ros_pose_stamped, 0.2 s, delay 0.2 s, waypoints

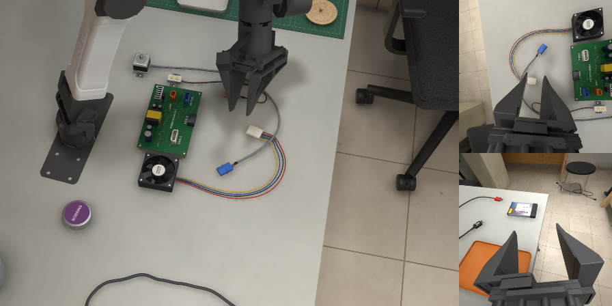R 277 -343 137, 85 29 -44, 38 -91 14, 75. L 337 381 92, 15 -51 -85, -94 20 -29, 31. Camera 478 -335 1184, -11 49 -86, 96 27 3
right_pose: {position: {x: 0.2770, y: -0.3433, z: 0.1375}, orientation: {x: -0.824, y: -0.203, z: -0.526, w: 0.046}}
right_gripper: {position: 0.0750}
left_pose: {position: {x: 0.3371, y: 0.3808, z: 0.0923}, orientation: {x: 0.579, y: -0.768, z: 0.259, w: 0.095}}
left_gripper: {position: 0.0306}

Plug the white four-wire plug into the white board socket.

left_pose: {position: {x: 0.3467, y: 0.3835, z: 0.0823}, orientation: {x: 0.365, y: -0.914, z: 0.169, w: 0.047}}
